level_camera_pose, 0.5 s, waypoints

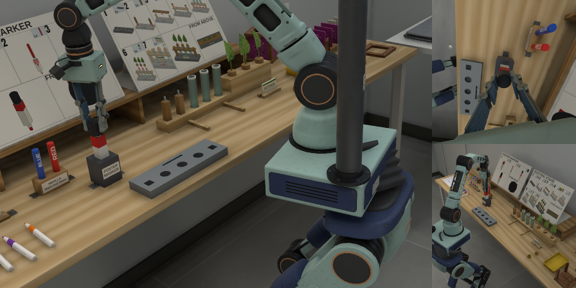R -356 621 1343, 1 100 2, -95 0 31, 30. Base. Camera 1572, -4 47 88, 100 8 0
R411655586501600502405500531030 B500500500

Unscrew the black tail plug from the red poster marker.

R411655586501600501430502429020
